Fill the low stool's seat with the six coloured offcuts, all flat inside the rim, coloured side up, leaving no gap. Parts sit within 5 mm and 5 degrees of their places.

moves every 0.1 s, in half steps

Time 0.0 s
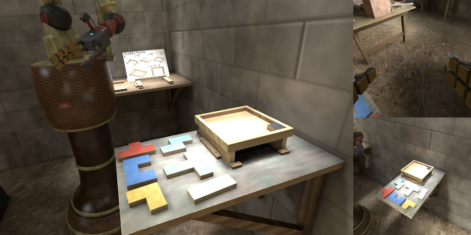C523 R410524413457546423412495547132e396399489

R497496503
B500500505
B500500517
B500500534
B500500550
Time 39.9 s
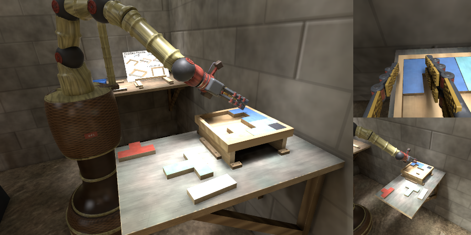C523 R560574441579555526531500405053e429477469

R468482443501498498500
R452478410
R442486393501496498500
R437488384
R437492384500496500500
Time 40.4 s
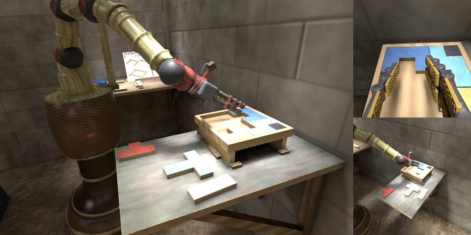C523 R550570422579554528533500405053e425477457

R440492383
R438494382500498500500
R437500384501498498500
R438502382500496497500
R439512385
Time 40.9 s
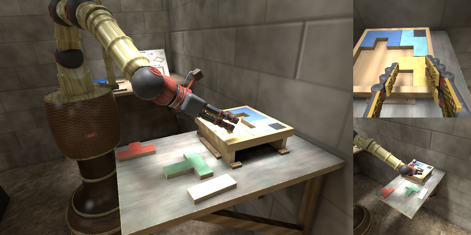C523 R534570388579553531536501407053e420484440

R440518386498498499500
R442528390500498500500
R444538395501498498500
R449552407
R457562422498500499500
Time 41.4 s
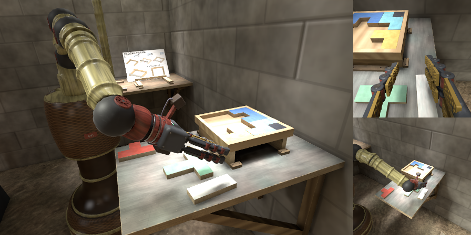C523 R520580360578553533538501408053e415502421

R473562449498500499500
R484556473
R494532492
R496508499
hold
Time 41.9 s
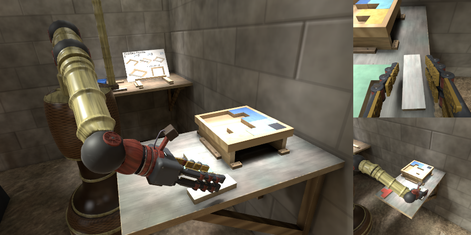C523 R516592352578552533539501408053e414516416

hold
hold
hold
R499496502
R500496503
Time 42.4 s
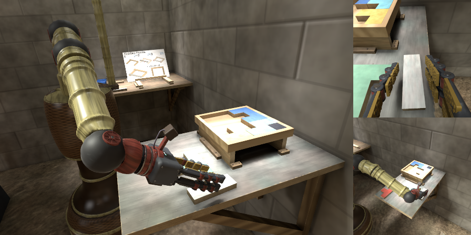C523 R516592352579552533538500408053e414516416

hold
R497496503
hold
hold
R499514504
R503532505500498500500
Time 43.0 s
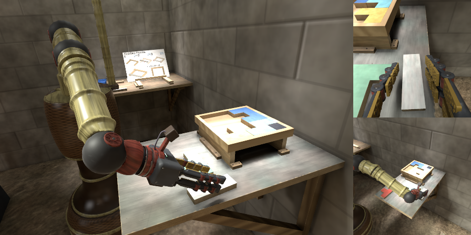C523 R517594353578553533539500408053e415516416

R502538507
R500526503
R496510502
hold
hold
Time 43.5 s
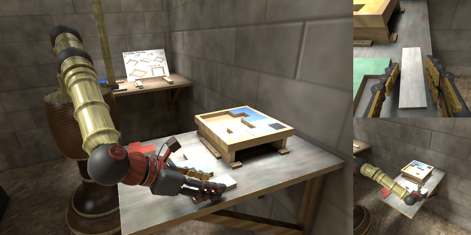C523 R517599353578553534539501408053e415522415

hold
R497496503498500499480
hold
hold
hold
hold
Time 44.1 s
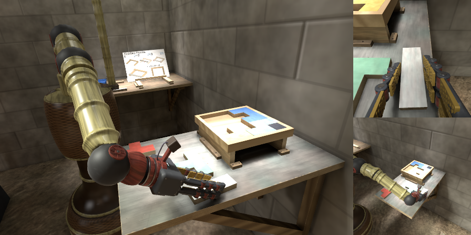C523 R517599353578552533539500408044e415522415

hold
hold
hold
R497490503
R496464505
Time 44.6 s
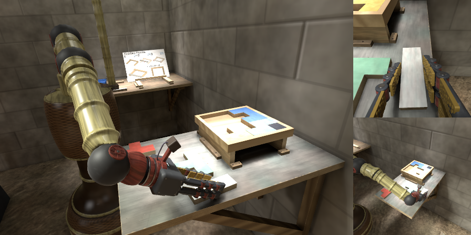C523 R517599353578552533539500408043e415522415

R499432507
R500398516500500500500
R502384531
R509386550502500501500
R515404574502500501500
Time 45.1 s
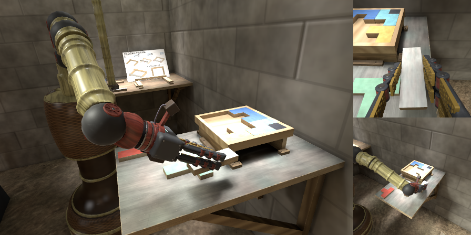C523 R518577358579552532538500407043e414499421

R521444598500502500500
R523476613500502500500
R527496624502502501500
R528496623
R526498622500502500500
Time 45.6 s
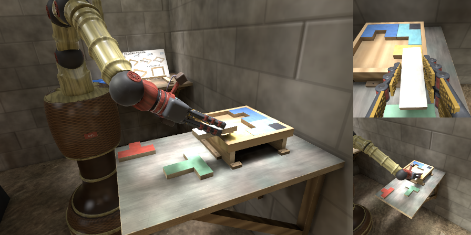C523 R525570387580553530535500406043e416479438

R526500622
R525502623500502500500
R525502623500502500500
R525504623503504500500
R526508619
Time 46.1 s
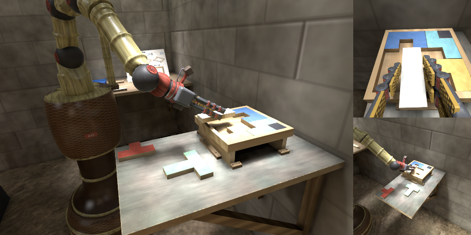C523 R532572418581553527532500405043e417469456

R519512597500502500500
R513512567
R504506535
hold
R497496500
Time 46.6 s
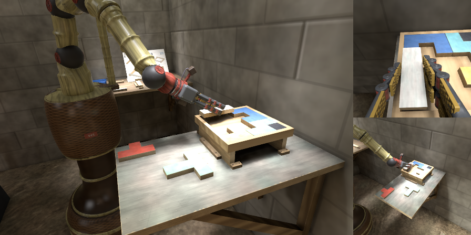C523 R535575433581553526531500405043e418468464

hold
R499496502
R499500502
R499504502
R497504500
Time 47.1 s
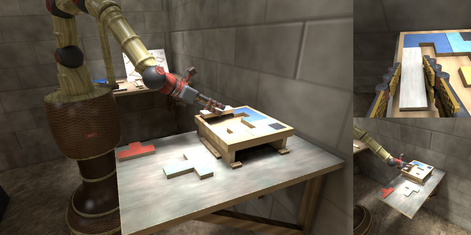C523 R536576433581553527531500405043e419469464

R497504500
R496506502
R496508502
Re503522497
R497498500
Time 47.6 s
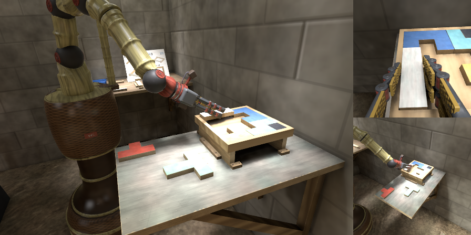C523 R536578433581553527531500405043e419470463

hold
hold
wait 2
R497500503
R498504506
R498508506
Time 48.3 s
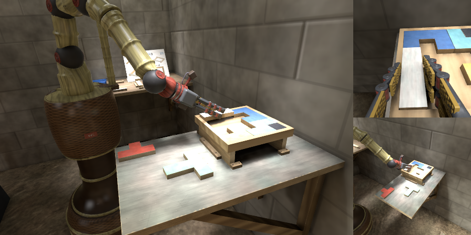C523 R536579433581553527531500405043e419471463

R496504505
R497500503
hold
hold
R497498503500500500510
hold
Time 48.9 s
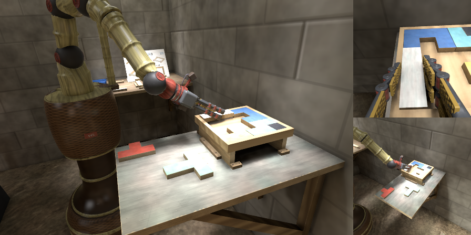C523 R535580433581553526531500405043e419472464

hold
hold
hold
hold
R497482500
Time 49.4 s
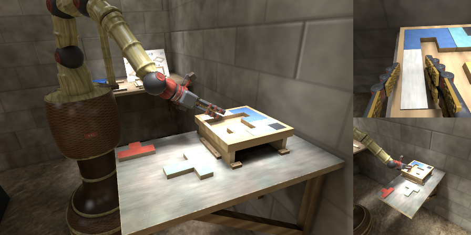C523 R536580434581553526531500405053e419472464

R497458500
R497450500
R496468502
hold
hold
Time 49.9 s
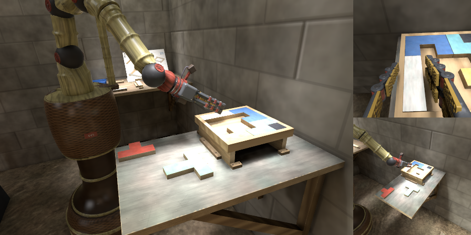C523 R535574434581553526531500405053e418467465

R500498500501500498500
R497496500
hold
R491492495502506507500
R483490483505518518500
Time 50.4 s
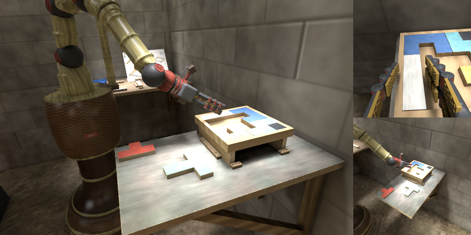C523 R535574433580555525528502404053e417467465

R474486466506536527500
R463490451505552534500
R457488443502564534500
R455490436499570531500
R453492435493572523500
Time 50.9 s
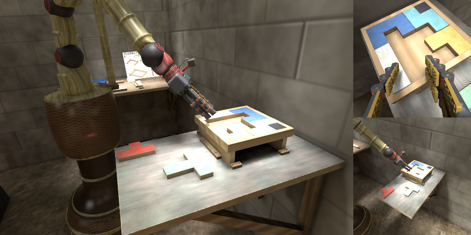C523 R525572419566574490477507403053e415452471

R453494432490574515500
R450496435486574507500
R450498435482574500500
R449508437478572492500
R449520437473568485500e525562514
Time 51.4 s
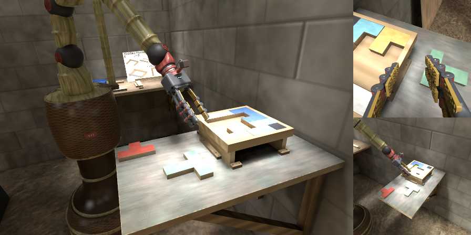C523 R514573402544570444423497436053e416451478

R454542441473560479500
R464566444473552479500
R471580461480538483500
R482574479488522489500
R488550492492508493500
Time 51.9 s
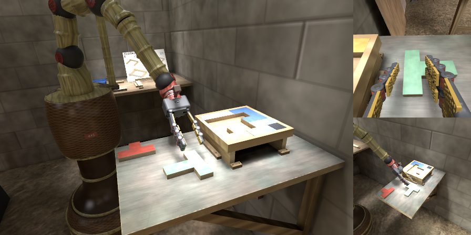C523 R507590391529555422406500465053e425470477

hold
R496502502
hold
hold
hold
hold
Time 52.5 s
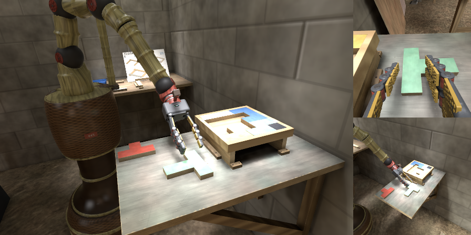C523 R507592391529554421406500465053e426474476

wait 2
R499518502500502500500
R502536501
R502542501
R502526501
R497510503
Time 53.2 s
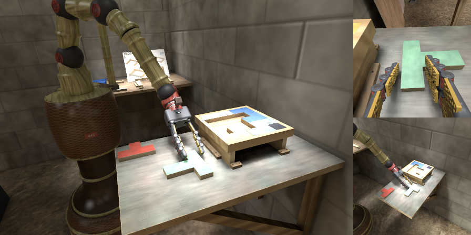C523 R507600391528554421406500466053e429479475

R496500502
hold
hold
R499496502500500500480
hold
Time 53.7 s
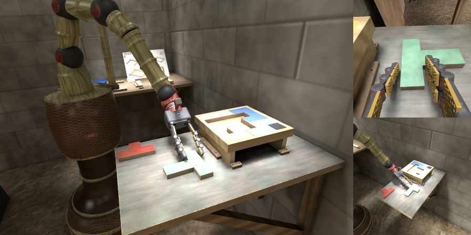C523 R507600391529554421406500466053e430480475

hold
R497496500
hold
hold
hold
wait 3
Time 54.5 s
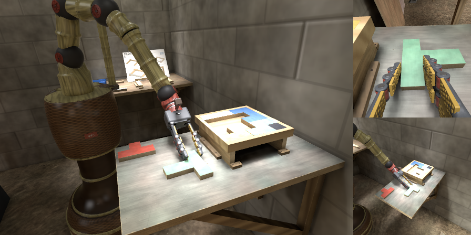C523 R507600391528554421406500466044e430480475

hold
hold
R497490500
R499464502
R500432503500498500500
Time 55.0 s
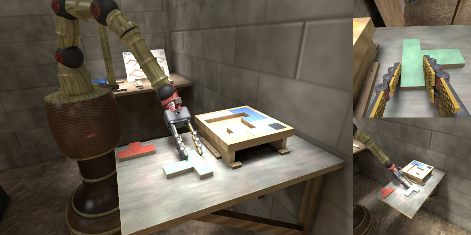C523 R507598391529554421406500466043e429478476

R505398510504492501500
R510382516507484504500
R520378523512474508500
R527392529515466513500
R539416537518454516500
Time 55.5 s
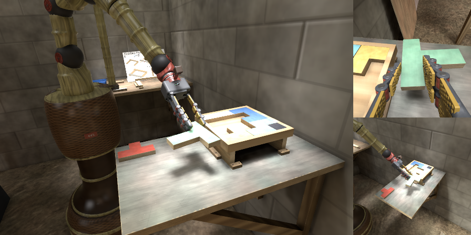C523 R511572396539561431413499450043e418456479

R547444547520442517500
R551472550519432514500
R553490549519428509500
R551502550514424502500
R550506549511424496500
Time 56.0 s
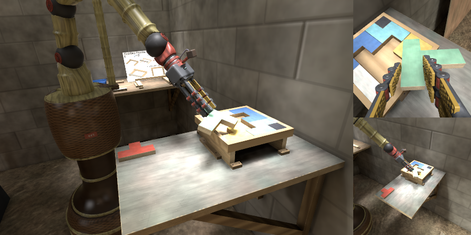C523 R525565408561574471455502411043e416446473

R549510551506424487500
R547514549503426479500
R546524548499430470500
R544526544498436466500e536590441
R533532535495450469500
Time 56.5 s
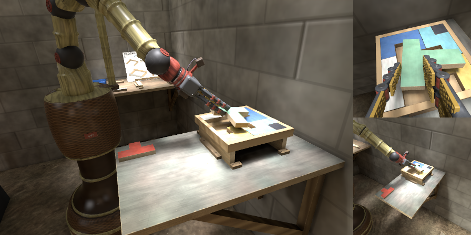C523 R537569419576564512511506401043e420464462

R521530521496468475500
R506518511498484485500
hold
R497496503
R497498503
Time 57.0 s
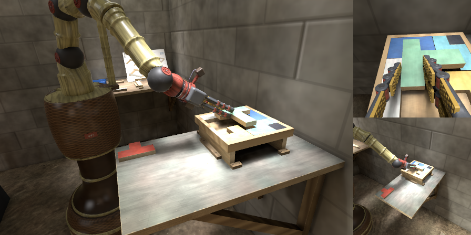C523 R541575423581552527531501405043e422472458

hold
hold
R497500500
R497506503
R497506503
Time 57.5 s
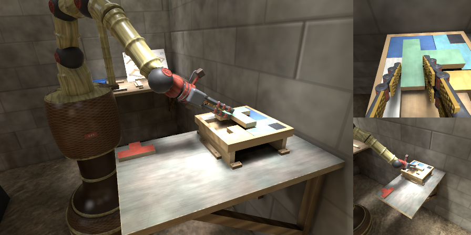C523 R541576423581553527532501405043e423473458

R499504502
R497504500
R497508500
hold
hold
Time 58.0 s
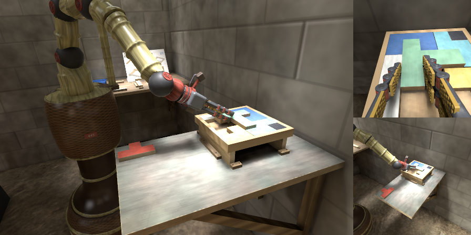C523 R542579423581553527531501405043e424475457

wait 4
R496494502
hold
hold
hold
R497498503
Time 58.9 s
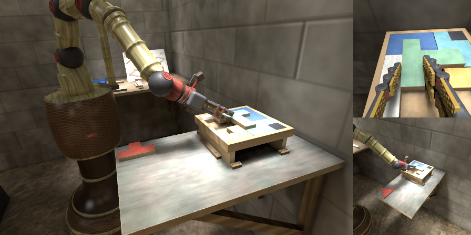C523 R541578423581553527531501405043e423475457

R497500503498502499500
R497504503
R497502503
hold
hold
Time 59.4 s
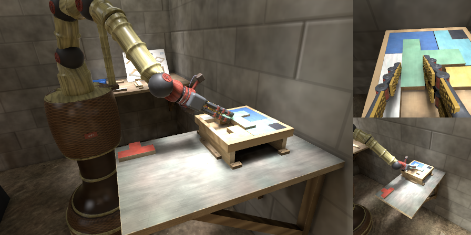C523 R542580424581553526531500405043e424475458

hold
R496496502500500500510
hold
hold
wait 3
R499492502
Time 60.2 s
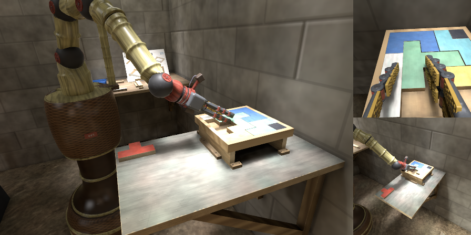C523 R541580424581553526531500405053e423475458

R499472502
R497452500
R497456500
hold
hold
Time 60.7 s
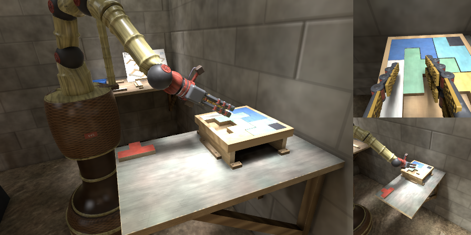C523 R541573424581553526530500405053e422471459

hold
hold
hold
R496494502
R496494502
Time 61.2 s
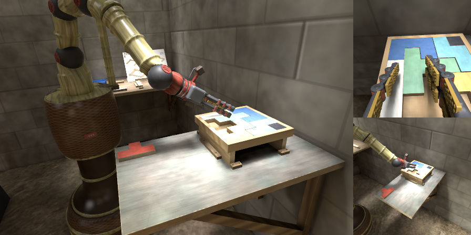C523 R542573424581553526531500405053e422471459

hold
hold
hold
R474494496498488506500
R448492492494474516500
R420492485489460522500
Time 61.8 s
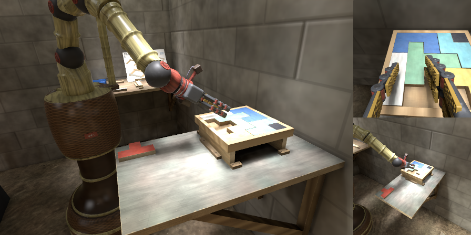C523 R535573423574559533541500409053e421469457

R401494485483450528500
R387496483479444533500
R384496483477442533500
R381500486474440530500
R380504488469438526500
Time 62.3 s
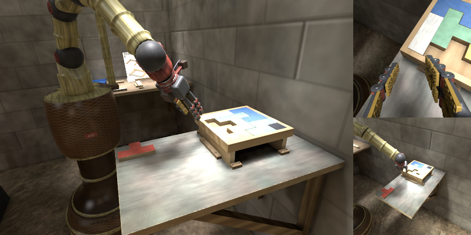C523 R507573419536581546579499439053e419463452

R380506488466438523500
R380510491464438519500
R382514492464438517500
R381518494463438512500
R382524492461440508500
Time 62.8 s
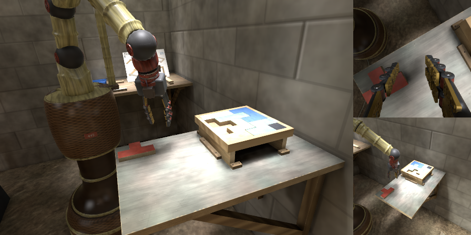C523 R478578416505596528599498488053e413455459

R383530493461442505500
R389542496463446502500
R398552498469450499500
R425556498477464499500
R454550497486478498500
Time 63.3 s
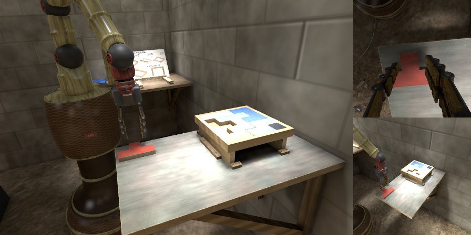C523 R454590415500600503596499527053e402449468

R480532498493488499500
hold
hold
hold
R497510503
